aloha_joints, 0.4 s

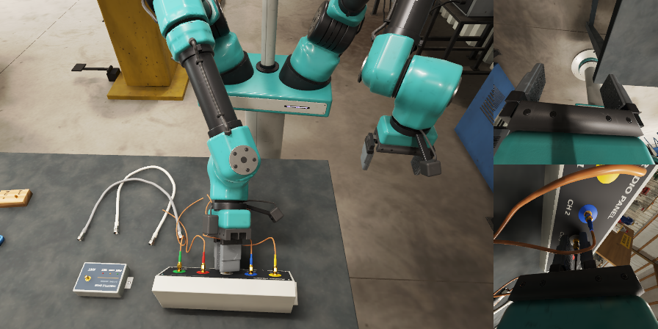R joints -18 58 80 66 -24 -12, 797 1 65, 81 9 -58, 45 54 71, 15. L joints -2 26 112 -28 46 22, 566 314 149, 0 0 -100, 0 -100 0, 94. Camera 1048 82 633, -67 -10 -74, -14 99 -1
[-0.027, 0.455, 1.958, -0.497, 0.802, 0.388, 1.00, -0.320, 1.016, 1.394, 1.157, -0.410, -0.213, 0.16]

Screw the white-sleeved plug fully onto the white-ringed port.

[-0.027, 0.455, 1.958, -0.496, 0.802, 0.388, 1.00, -0.321, 1.016, 1.398, 1.132, -0.413, 0.183, 0.00]
